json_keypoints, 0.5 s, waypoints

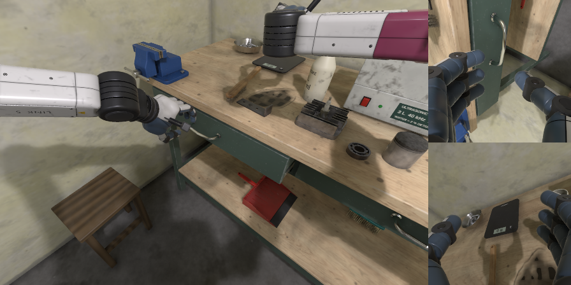R 826 -273 1146, 85 -51 -11, -50 -74 -45, 92, tips 0 -56 145, 23 54 147, 0 54 147, -23 54 147. L 694 62 923, 59 -38 -71, -52 50 -69, 35, tips 0 27 145, 23 -25 147, 0 -25 147, -23 -25 147. Camera 216 -4 1282, 74 -4 -67, -6 -100 0
{"right": {"points": [723.9, -212.0, 1159.5, 854.2, -231.9, 1171.2, 798.0, -314.8, 1121.2], "thumb": [0.0, -55.8, 144.9], "index": [23.0, 53.9, 146.9], "middle": [0.0, 53.9, 146.9], "ring": [-23.0, 53.9, 146.9]}, "left": {"points": [623.5, 107.5, 1008.4, 680.1, 76.1, 903.7, 708.7, 48.5, 941.8], "thumb": [0.0, 27.3, 144.8], "index": [23.0, -25.5, 146.5], "middle": [0.0, -25.5, 146.5], "ring": [-23.0, -25.5, 146.5]}}

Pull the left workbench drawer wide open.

{"right": {"points": [748.9, -219.0, 1031.2, 858.0, -290.5, 1008.4, 762.2, -348.7, 1007.7], "thumb": [0.0, -56.1, 144.6], "index": [23.0, 54.1, 146.9], "middle": [0.0, 54.1, 146.9], "ring": [-23.0, 54.1, 146.9]}, "left": {"points": [674.5, 58.1, 924.8, 736.1, 31.9, 821.4, 763.5, 3.1, 859.9], "thumb": [0.0, 27.4, 144.9], "index": [23.0, -25.8, 146.6], "middle": [0.0, -25.8, 146.6], "ring": [-23.0, -25.8, 146.6]}}
